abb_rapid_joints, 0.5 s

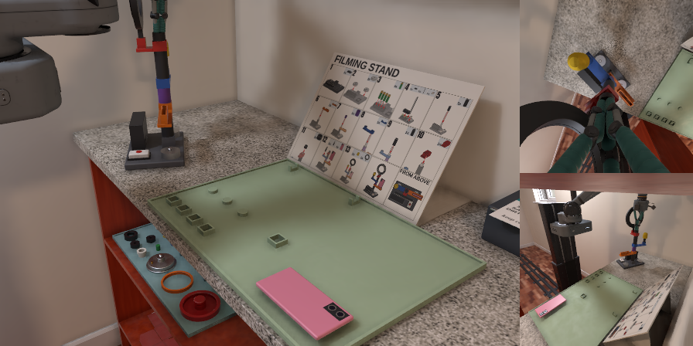R joints 16 -66 46 59 -22 91 137, 485 324 1213, -6 5 -100, 91 -42 -8, 2. Torso joints 976. Camera -2 -810 1386, 52 74 -43, 82 -57 -1
MoveAbsJ [15.8,-65.9,45.7,58.6,-22.3,90.9,136.8], vmax, fine, tool0;
g_MoveTo 1.9;
Set_torso [976.0];

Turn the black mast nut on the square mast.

MoveAbsJ [15.3,-64.8,46.9,58.6,-21.4,91.2,135.8], vmax, fine, tool0;
g_MoveTo 0.0;
Set_torso [974.1];
